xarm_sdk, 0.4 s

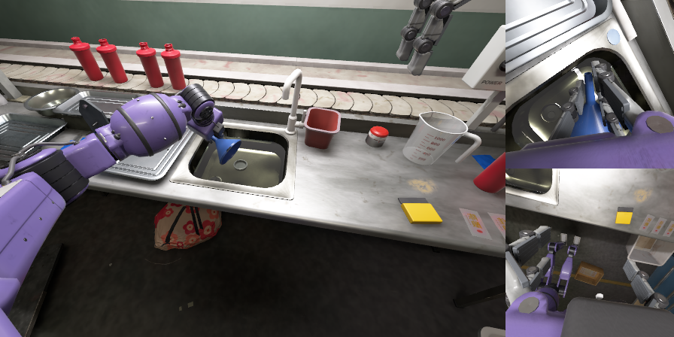R 546 -218 532, 0 0 -100, 0 -100 0, 128. L 772 279 170, 50 14 -85, 82 -38 42, 19. Camera 194 15 648, 68 13 -73, 18 -98 0
right.set_servo_cartesian([545.7, -217.9, 532.0, -179.9, 0.0, -0.1])
right.set_gripper_position(850)
left.set_servo_cartesian([771.5, 278.8, 169.5, 153.6, -18.1, 73.7])
left.set_gripper_position(126)

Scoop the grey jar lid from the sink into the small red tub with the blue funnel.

left.set_servo_cartesian([765.7, 265.0, 127.3, 155.2, -7.8, 73.4])
left.set_gripper_position(0)
